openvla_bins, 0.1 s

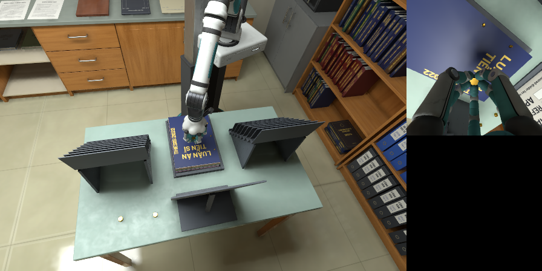R -44 11 1031, -8 57 81, -17 80 -58, 15, tips 0 -16 146, 15 -5 146, 9 12 146, -9 12 146, -14 -5 146. Base. Camera 978, 8 -57 -82

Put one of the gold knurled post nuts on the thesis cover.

136 114 136 127 136 140 1 128 128 128 127 128 127 128 128 128 128 128 128 128 128 128 128 128 128
